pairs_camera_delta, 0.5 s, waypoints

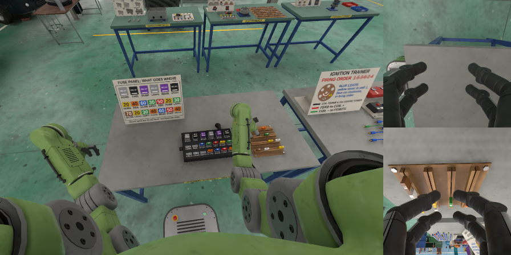R 371 26 840, 57 40 72, -12 -82 56, 17, tips 19 -17 146, 18 17 146, -18 17 146, -18 -17 146. L -505 172 708, 0 56 83, -13 -82 55, 60, tips 19 38 147, 18 -38 147, -18 -37 147, -18 38 146. Base. Head -7 56. Camera 813, 0 -56 -83

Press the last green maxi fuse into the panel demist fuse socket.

R: position x=+111 y=-10 z=+26 rotation rx=+0.4 ry=-0.1 rz=-0.2 grip=+1 thumb thumb_x=+0 thumb_y=+0 thumb_z=+0 index index_x=+0 index_y=+0 index_z=+0 middle middle_x=+0 middle_y=+0 middle_z=+0 ring ring_x=+0 ring_y=+0 ring_z=+0 | L: position x=+0 y=+0 z=+0 rotation rx=-0.2 ry=-0.2 rz=+0.0 grip=+1 thumb thumb_x=+0 thumb_y=+0 thumb_z=+0 index index_x=+0 index_y=-1 index_z=+0 middle middle_x=+0 middle_y=+0 middle_z=+0 ring ring_x=+0 ring_y=+0 ring_z=+0 | base forward=+0 left=+0 turn_left=+0.0
